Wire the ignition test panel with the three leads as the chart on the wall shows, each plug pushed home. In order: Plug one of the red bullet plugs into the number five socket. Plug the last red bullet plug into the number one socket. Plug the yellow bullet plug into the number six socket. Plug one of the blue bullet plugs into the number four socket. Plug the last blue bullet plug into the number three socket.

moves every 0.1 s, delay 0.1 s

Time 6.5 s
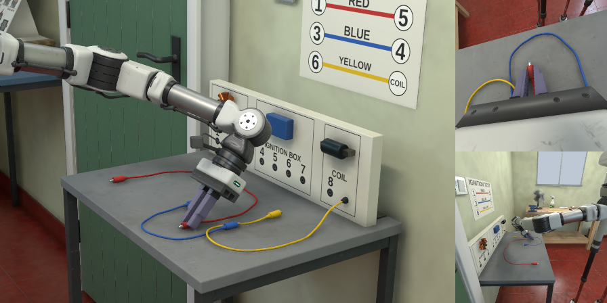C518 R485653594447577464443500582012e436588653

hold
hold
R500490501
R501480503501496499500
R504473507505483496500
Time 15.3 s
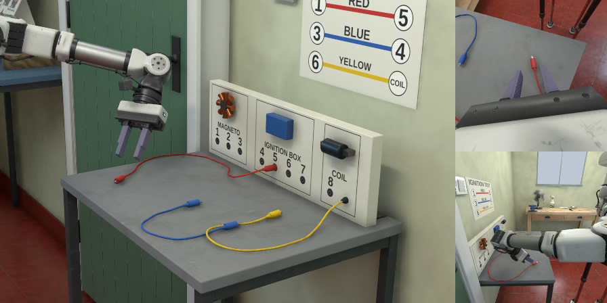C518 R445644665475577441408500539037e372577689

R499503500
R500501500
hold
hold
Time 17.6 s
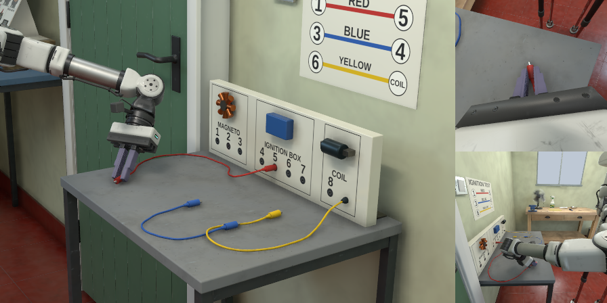C518 R442653658475577441408500540012e370583689

hold
R500492501500499500500
R501481502501496500500
R506474506506486498500
R511472510511474497500
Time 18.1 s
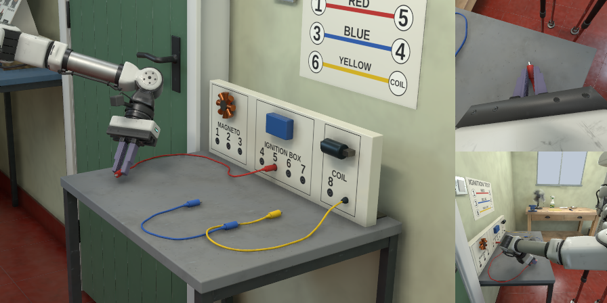C518 R443647659481579442405500530012e366578690

R515475515514466499500
R519481519514462500500
R521486522513460502500
R522489524511459503500
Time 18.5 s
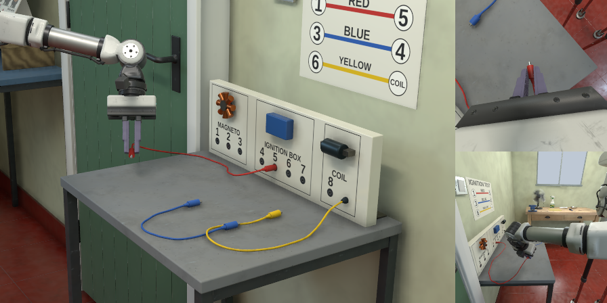C518 R451638667510590458403499475012e356566690

R523493525508459504500
R523497526505459503500
R523500526503458502500
R523502526501458500500
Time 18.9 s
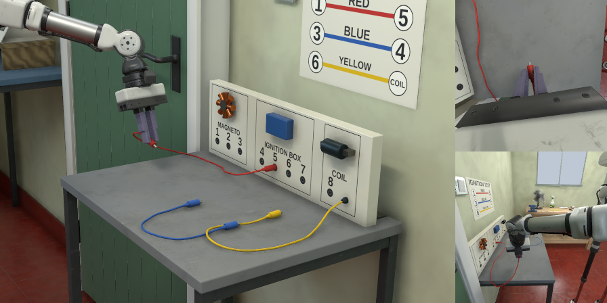C518 R462636678526594478436500423012e359557689

R524503526499458497500
R524505525498459494500
R523505524499460491500
R522506523500462489500
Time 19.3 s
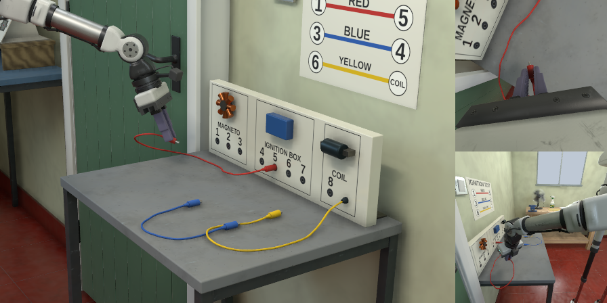C518 R472637688542591497493500400012e363552689

R520507521502465488500e505510502
R519507520503467488500e499541505
R521508522504469488500
R524511526505473490500
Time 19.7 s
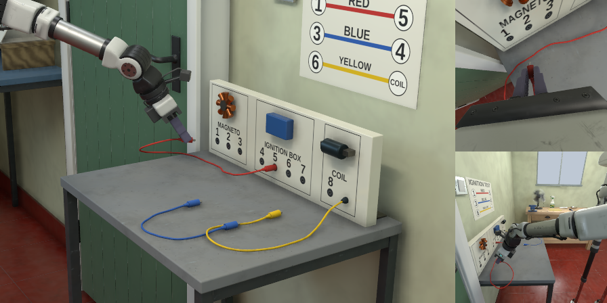C518 R481640698553581524541500409012e365563690

R524512523505481493500e520536500
R517510516503491497500
R509507509
R504504504
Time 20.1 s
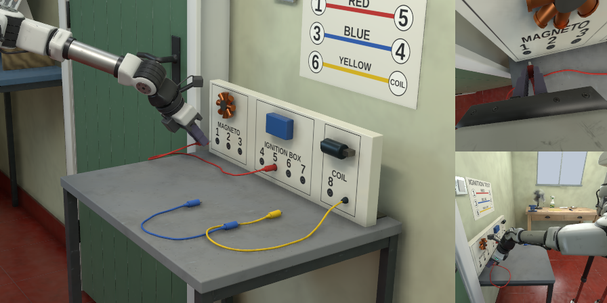C518 R490644705553577536556500417012e372572690

R502502501
hold
hold
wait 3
R502500502500499500500
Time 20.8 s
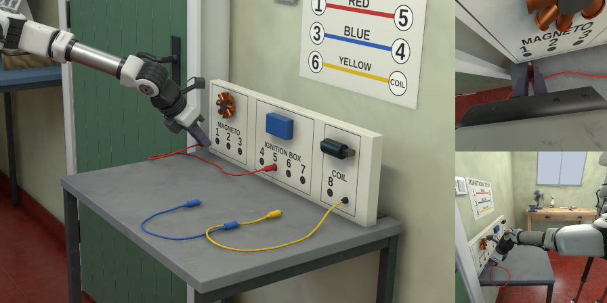C518 R490645705553577536556500417012e372573690

R504499504
R505499505
R505499504
R504500504
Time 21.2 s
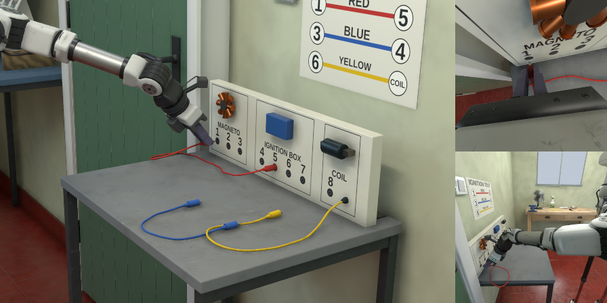C518 R492644707553577537557500418012e374573690

R504500504
R505500503
R504500504500499500500
R505500505
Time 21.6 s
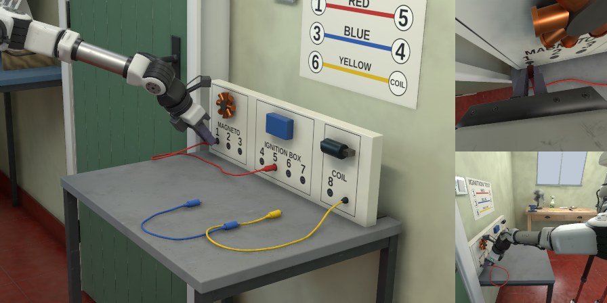C518 R493644708552577536557500418012e376573689

R506501505
R507501506
R507501506
R506501505
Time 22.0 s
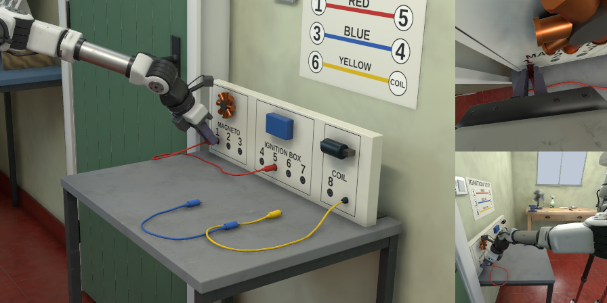C518 R495644709552577536557500418012e377573689

R504500504
R501500502
R499500500
R498500500
hold
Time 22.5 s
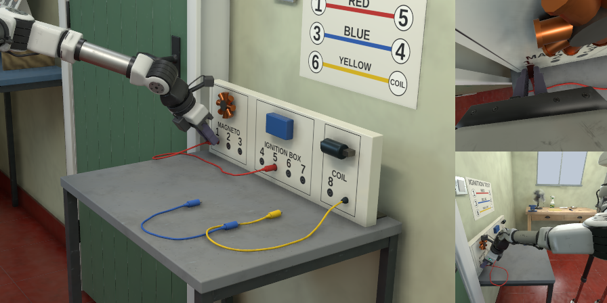C518 R495644709553577537557500418012e377574689

hold
R500500500
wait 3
R499500500500500500518
hold
hold
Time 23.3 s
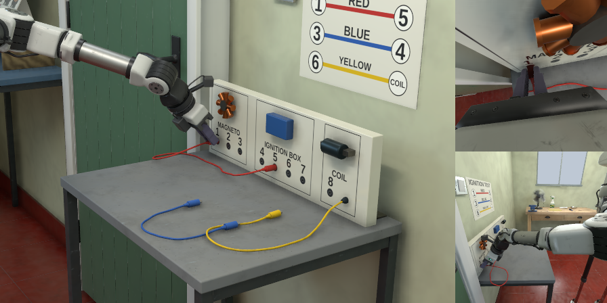C518 R495644709553577537557500418012e377574689

hold
hold
hold
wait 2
R496493495
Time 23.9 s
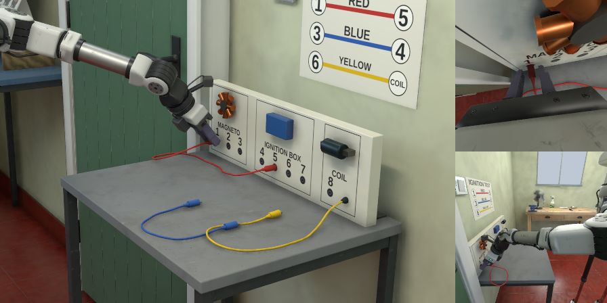C518 R494644709553577537557500418030e377574689

R491486488
R491481474500500501500
R494479461498500503500
R500481451495499507500
